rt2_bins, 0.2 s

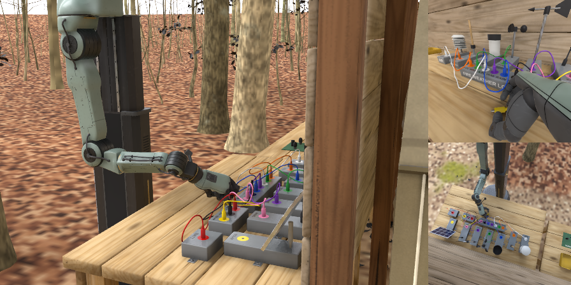R -95 489 19, -57 -5 -82, -19 98 7, 19, tips 22 30 128, 23 83 130, 8 53 90, -13 48 80. Base. Camera 1444 1177 625, -88 -41 -23, -42 91 -2

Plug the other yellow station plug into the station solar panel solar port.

0 124 127 120 128 128 128 213 128 128 128 128 128 128 128 128 128 128 128 128 128 128 128
